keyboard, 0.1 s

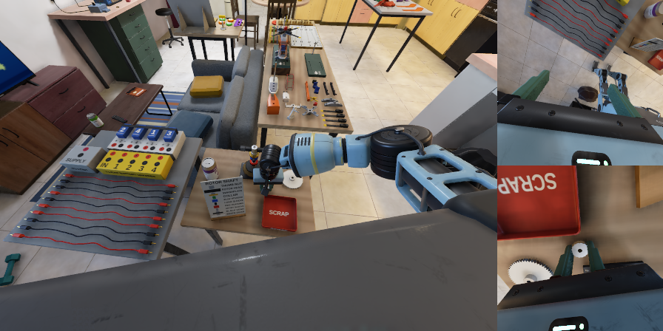R 74 638 327, 0 100 -1, -100 0 -1, 26. L -458 141 64, 0 100 0, 99 0 16, 110. Base. Head -9 55. Camera 651, 0 82 57, 100 0 0

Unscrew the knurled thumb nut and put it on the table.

R> x12
